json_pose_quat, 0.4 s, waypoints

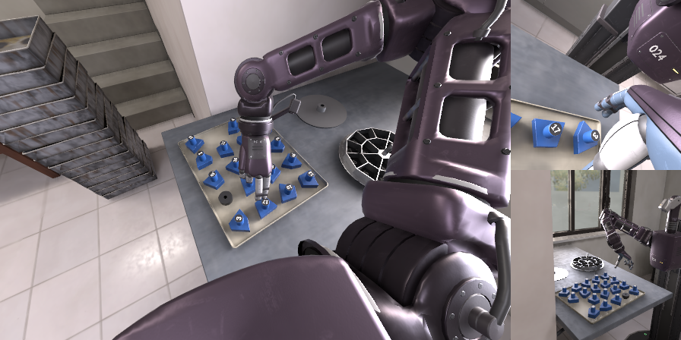R 305 -104 163, 14 2 -99, -95 28 -12, 81, tips 13 -11 103, 20 89 104, 5 90 105, -8 33 56, -18 33 50. Base. Head -20 57. Camera 116 -26 511, 51 -18 -84, -34 -94 0
{"arm": {"position": [0.305, -0.104, 0.163], "rotation": [0.061, -0.600, 0.797, -0.032], "gripper": 0.081, "thumb": [0.013, -0.011, 0.103], "index": [0.020, 0.089, 0.104], "middle": [0.005, 0.090, 0.105], "ring": [-0.008, 0.033, 0.056], "little": [-0.018, 0.033, 0.050]}, "base": [0.000, 0.000, 0.000], "head": [-0.350, 1.002]}

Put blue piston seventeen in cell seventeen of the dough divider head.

{"arm": {"position": [0.280, -0.113, 0.165], "rotation": [0.000, -0.600, 0.800, -0.001], "thumb": [0.013, -0.010, 0.103], "ring": [-0.009, 0.033, 0.056]}}
